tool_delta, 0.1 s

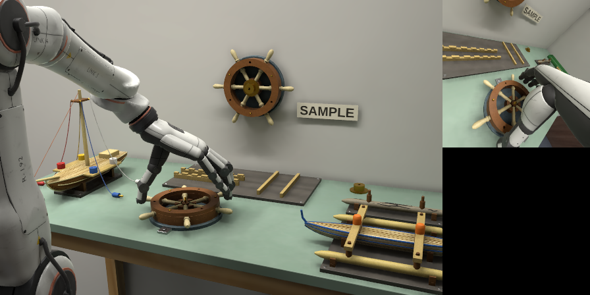R -96 389 994, -1 100 1, 98 0 22, 136, tips 21 -30 167, 30 166 168, 6 163 169, -18 160 166, -38 150 144. Base. Camera 436, -1 27 96, 100 3 0

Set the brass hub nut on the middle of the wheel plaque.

R500501475500500500500t501500499i500498500m500501500r500504497l500505496
